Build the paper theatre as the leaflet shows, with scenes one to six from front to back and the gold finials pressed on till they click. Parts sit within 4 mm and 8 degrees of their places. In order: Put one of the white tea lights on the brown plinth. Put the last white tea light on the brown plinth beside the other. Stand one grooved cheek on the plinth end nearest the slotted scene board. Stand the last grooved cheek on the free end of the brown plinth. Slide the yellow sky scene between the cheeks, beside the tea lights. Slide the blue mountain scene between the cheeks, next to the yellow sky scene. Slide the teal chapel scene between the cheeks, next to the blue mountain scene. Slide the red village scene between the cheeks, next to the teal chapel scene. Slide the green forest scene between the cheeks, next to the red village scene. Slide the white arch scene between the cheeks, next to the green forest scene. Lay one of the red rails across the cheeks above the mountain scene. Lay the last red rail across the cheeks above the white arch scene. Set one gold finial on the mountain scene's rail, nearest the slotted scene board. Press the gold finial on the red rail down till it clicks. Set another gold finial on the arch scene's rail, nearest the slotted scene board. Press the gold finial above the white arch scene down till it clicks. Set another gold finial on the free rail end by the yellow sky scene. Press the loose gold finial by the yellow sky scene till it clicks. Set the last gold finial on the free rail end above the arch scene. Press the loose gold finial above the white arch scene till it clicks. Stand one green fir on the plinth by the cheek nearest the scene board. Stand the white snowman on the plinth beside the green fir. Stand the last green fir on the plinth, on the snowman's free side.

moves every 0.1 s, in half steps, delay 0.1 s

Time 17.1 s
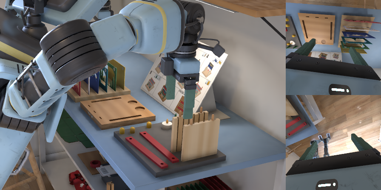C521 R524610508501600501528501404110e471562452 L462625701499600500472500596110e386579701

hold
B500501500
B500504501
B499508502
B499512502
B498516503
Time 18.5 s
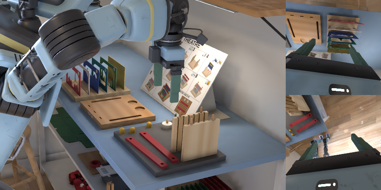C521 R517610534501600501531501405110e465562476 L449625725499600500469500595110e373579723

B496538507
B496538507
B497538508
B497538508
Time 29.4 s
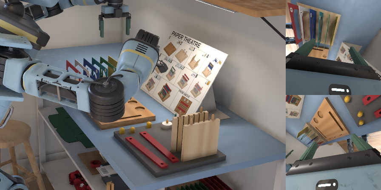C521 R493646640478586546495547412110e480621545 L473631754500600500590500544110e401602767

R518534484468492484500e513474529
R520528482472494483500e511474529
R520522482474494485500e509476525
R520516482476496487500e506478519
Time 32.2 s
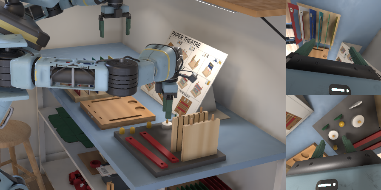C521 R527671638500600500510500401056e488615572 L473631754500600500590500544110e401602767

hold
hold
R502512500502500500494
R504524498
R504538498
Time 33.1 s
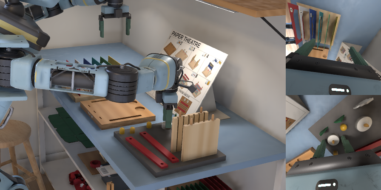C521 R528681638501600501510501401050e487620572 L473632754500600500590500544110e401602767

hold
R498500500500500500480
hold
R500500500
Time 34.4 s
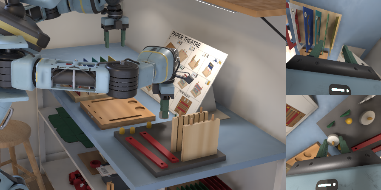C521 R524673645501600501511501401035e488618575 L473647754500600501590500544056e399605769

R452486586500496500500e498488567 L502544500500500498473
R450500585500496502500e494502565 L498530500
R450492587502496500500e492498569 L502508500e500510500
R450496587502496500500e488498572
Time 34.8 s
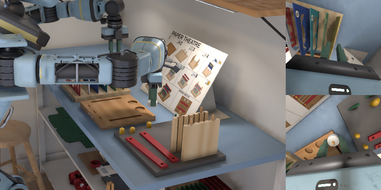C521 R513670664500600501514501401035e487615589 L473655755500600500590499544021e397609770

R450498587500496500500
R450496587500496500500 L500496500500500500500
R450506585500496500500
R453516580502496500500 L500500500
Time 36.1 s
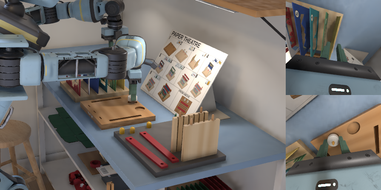C521 R495679695500600502519502402035e478619619 L473655754500600500590500544021e398611770

R500510498
R500514500
R500514500
R500512500
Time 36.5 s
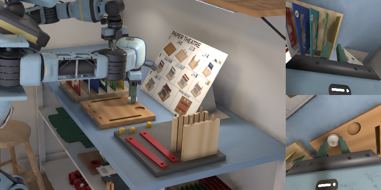C521 R495681695500600501519501402035e478620619 L473655754500600500590500544021e398611770

R500510500
R500506500
hold
hold
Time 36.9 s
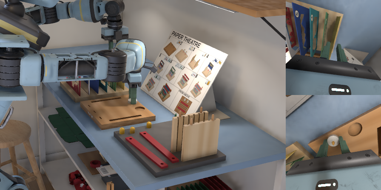C521 R495683695500600501519501402035e478622619 L473655754500600500590500544021e398611770

R500500500500498500511
hold
hold
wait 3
R500484500
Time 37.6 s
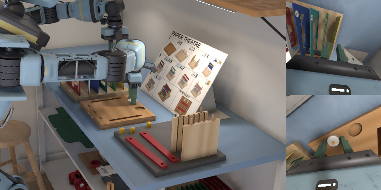C521 R495683694500600501519501402046e478622619 L473655754500600500590500544021e398611770

R502466498
R508446485
R518434466498496500510
R533444442498490504500
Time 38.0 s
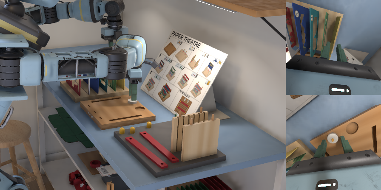C521 R496676693500600501519501402046e479618618 L473655755500600500590500544021e398611770

R545464422497484506500e527478436
R550480411497480506500e526484430
R550486409495478507500e520490429
R549490408495476509500e516496434
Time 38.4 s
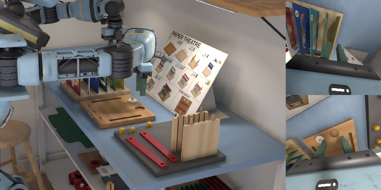C521 R504667678497600499530500405048e484613604 L473655754500600500590500544021e398610770

R550490409495476509500e511496436
R549490408495478507500e509496439
R550490409497478506500e508494445
R549492408495478507500e504494447
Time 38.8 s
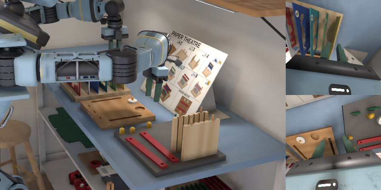C521 R515664657492600495547499411056e487612590 L473655754500600500590500544021e398610770

R550488409495478507500
R550490409495478509500
R549492408497478508500
R549498408497480506500
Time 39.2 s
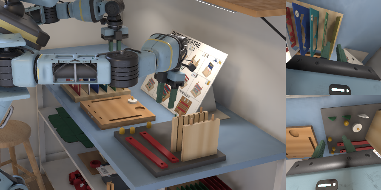C521 R526662637488599490561500421056e488611580 L473655754500600500590500544021e398610770

R548508412497482504500
R538526433496486502500e498504480
R525540457
R512536480498498500500
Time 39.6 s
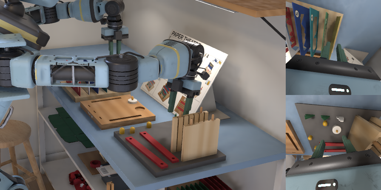C521 R536664619486598487571501429056e488612574 L473655754500600500590500544021e398610770

R503524494
hold
R500502500500500500500
hold
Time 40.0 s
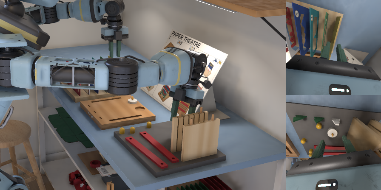C521 R537670616485598486572501430056e488614573 L473655754500600500590500544021e398610770

hold
hold
R498512502500500500494
R498528502
R500544500
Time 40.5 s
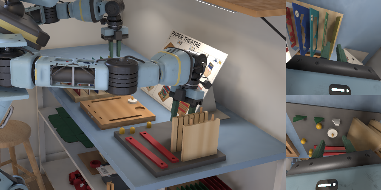C521 R537671617485598486572501430050e488615573 L473655754500600500590500544021e398610770

R500550500
R500538500
R500522500
hold
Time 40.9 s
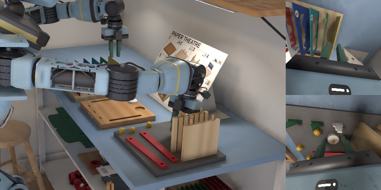C521 R537680617485598486572501430050e487620574 L473655754500600500590500544021e398610770

R500504500
R500500500500500498480
hold
hold
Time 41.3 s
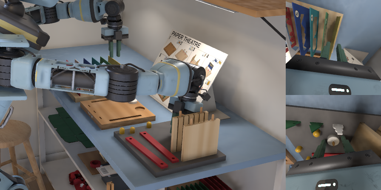C521 R537681617486598486572500430045e487620574 L473655754500600500590500544021e398610770

hold
hold
hold
R500484500
R498466504
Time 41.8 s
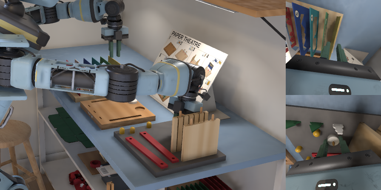C521 R537681617486598486572500430035e487620574 L473655754500600500590500544021e398610770

R487448526e503470508
R474440549
R460450573
R452470586
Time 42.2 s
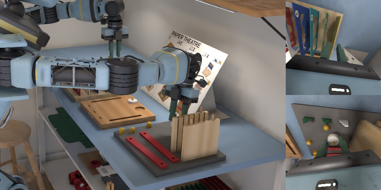C521 R533670624486598486571500430035e488615575 L473655754500600500590500544021e398611770

R447488593
R447496595e496496555
R447502595e495496563
R449502595
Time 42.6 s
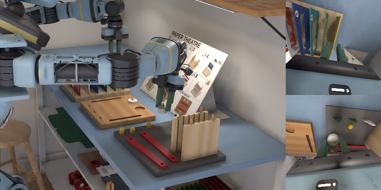C521 R522667644486598486572500430035e488614586 L473655754500600500590500544021e398611770

R449504595
R449504595
R447512593
R450520589e473506574
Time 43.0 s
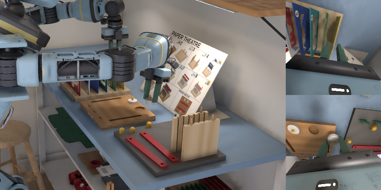C521 R511668665486598485572500430035e485615602 L473655754500600500590500544021e398611770

R460534569
R473546545
R488542522
R497524506
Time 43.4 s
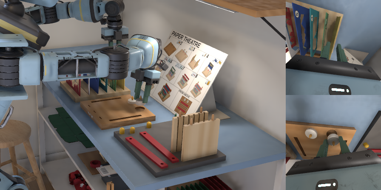C521 R503676678486598485572500430035e480618616 L473655755500600500590500544021e398610770

R500510500
R500504500
hold
hold
hold
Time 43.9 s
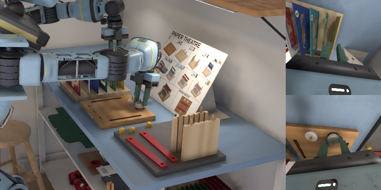C521 R503678679486598486572500430035e479620617 L473655754500600500590500544021e398610770

R500506500
R500514500
R498518500
R498516500
R500510500
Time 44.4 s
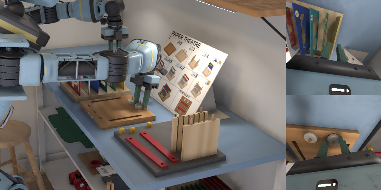C521 R503681679486598486572500430035e479621617 L473655754500600500590500544021e398610770

hold
hold
hold
R500498500502500500511
hold
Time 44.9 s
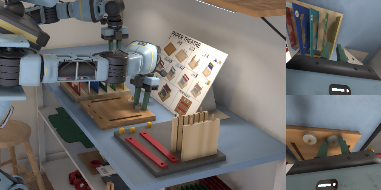C521 R503682679486598486572500430035e479622617 L473655754500600500590500544021e398610770

hold
hold
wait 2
R500484500
R502466498
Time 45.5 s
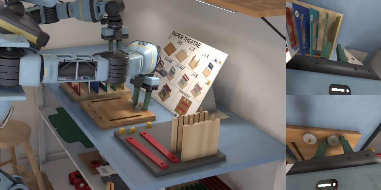C521 R503682679486598486572501430046e479622616 L473655754500600500590500544021e398610770

R510440485
R518426466500502500484e520458465
R531430442502506498500e527458436
R541448421503510496500e531470418
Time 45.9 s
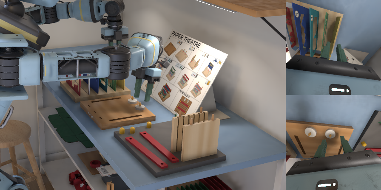C521 R505670675486598487571501430038e482616612 L473655755500600500590500544021e398611770

R548458412503512496500e523478407
R548466410503510496500e518482411
R548466410503510494500
R547470408503512494500
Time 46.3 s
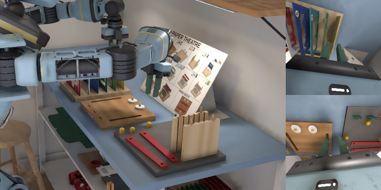C521 R514660657489599491566500425030e487610593 L473655754500600500590500544021e398610770

R547468408505512493500
R548468410505512493500
R548466410503512496500e494484430
R548468410503512496500e493482438
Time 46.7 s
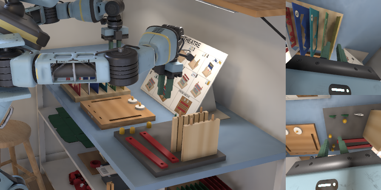C521 R524653637494600495559500419030e488608575 L473655754500600500590500544021e398611770

R550468409503512494500e489486439
R550468409503512494500e487486445
R547474408503510496500e486488449
R548480410503510494500
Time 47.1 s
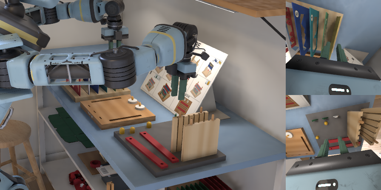C521 R535646617497600499551500414030e485605561 L473656754500600500590500544021e398611770

R540506427502508496500
R528530446
R515532472
R503524492500500498500
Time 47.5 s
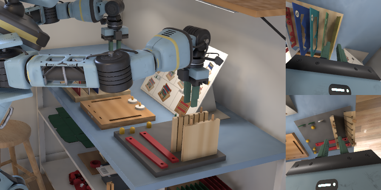C521 R543646601500600501546501411030e483605554 L473655754500600500590500544021e398611770

R500512500
hold
hold
R498516502500500500494
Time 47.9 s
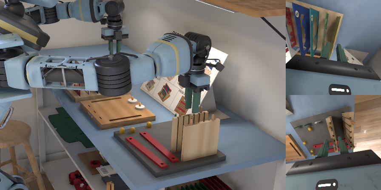C521 R544650599501600501546500411030e483607553 L473655754500600500590500544021e398611770

R496534502
R498552500
R500560500502500502500
R500548500
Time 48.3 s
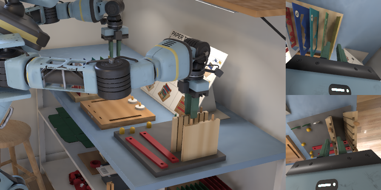C521 R543656600501600501546500411024e483610552 L473655754500600500590500544021e398611770

R500526500500500500500
R498510500
hold
hold
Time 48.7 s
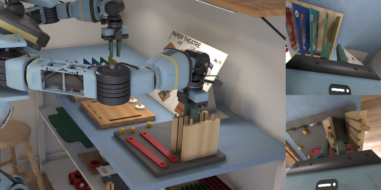C521 R543663600500600501546501411024e483613552 L473655754500600500590500544021e398611770

R502500500500500500476
hold
hold
hold
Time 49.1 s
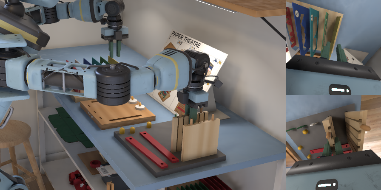C521 R544664600500600501546501411012e483613552 L473655754500600500590500544021e398611770

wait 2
R500488500
R498474500e500482500
R495448507
R490428515
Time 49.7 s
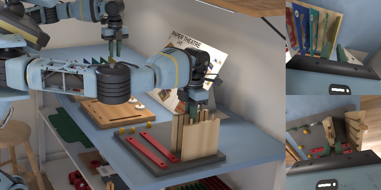C521 R543661600500600501546501411011e483612552 L473655754500600500590500544021e398610770

R472424538
R457434560
R444454575e504474520
R437472584500502500500
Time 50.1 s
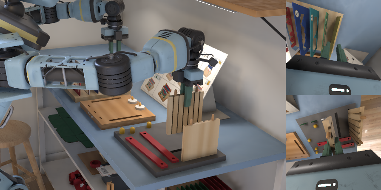C521 R538646607500600501546501411011e483606554 L473655754500600500590500544021e398610770

R434486586
R432492589
R432502589
R434504588e510494549
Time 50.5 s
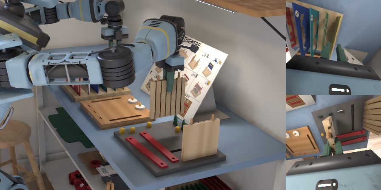C521 R523642626500600501546500411011e485603561 L473655754500600500590500544021e398611770

R434506586e506492550
R434504586
R434504588502502500500
R434508588
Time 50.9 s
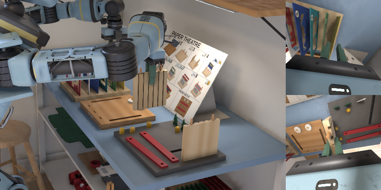C521 R509643645500600501546500411011e487602573 L473655754500600500590500544021e398610770

R432506589e499494575
R432504587e495494575
R434504586e491494580
R434504588e484496584
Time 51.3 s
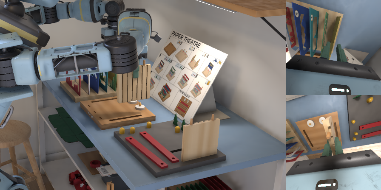C521 R494645665500600501545500411011e487602589 L473655754500600500590500544021e398611770

R434504588500502500500e480496583
R432506587e474498588
R434514584e470506586
R437520582e467510578
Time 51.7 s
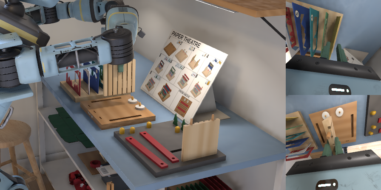C521 R480646684500600500544500410011e482601607 L473655754500600500590500544021e398611770

R451538564e473520560
R467550542e482524536
R484542518e492520519
R497526504e500512500
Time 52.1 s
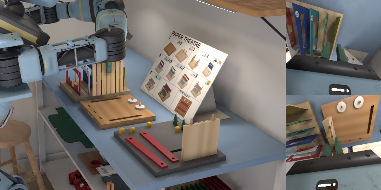C521 R469654698500600500544500410011e477605621 L473655755500600500590500544021e398610770

R502512500
hold
hold
hold
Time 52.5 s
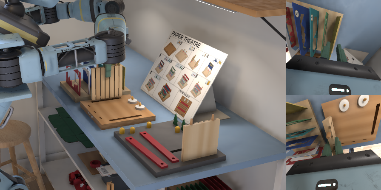C521 R469657699500600500544500410011e476606622 L473655754500600500590500544021e398611770

R500504498
R498510498500502502500
R498514498
R500516498
R500516500
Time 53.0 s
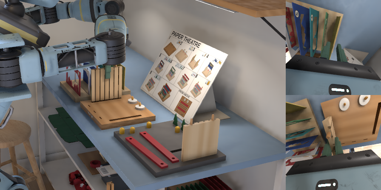C521 R468659699499600501543501410011e477608622 L473655754500600500590500544021e398611770

R500516500
R500514500
R500510500
hold
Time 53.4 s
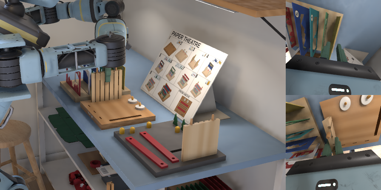C521 R468663699499600501543501410011e477610622 L473655754500600500590500544021e398611770

hold
hold
R500500500500500500513
hold
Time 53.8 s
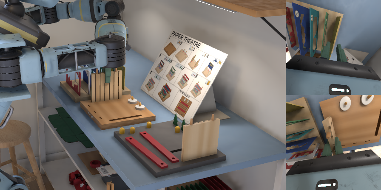C521 R468663699499600501543501410012e477610622 L473655754500600500590500544021e398611770

hold
hold
hold
hold
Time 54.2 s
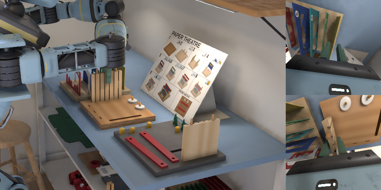C521 R468663699499600501543501410024e477610622 L473655754500600500590500544021e398611770

hold
hold
hold
R500484500
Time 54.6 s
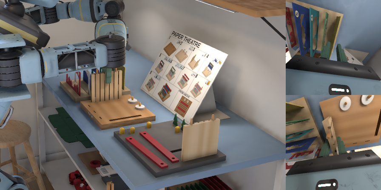C521 R468663699499600501543501410024e477610622 L473655754500600500590500544021e398611770

R500464498
R505436493
R514418482
R535432454e517458460
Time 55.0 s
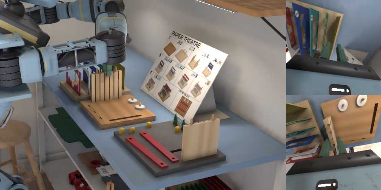C521 R469653697499600501543501410024e477606621 L473655754500600500590500544021e398611770

R554458427500500500506
R564478414
R566492412
R566496412
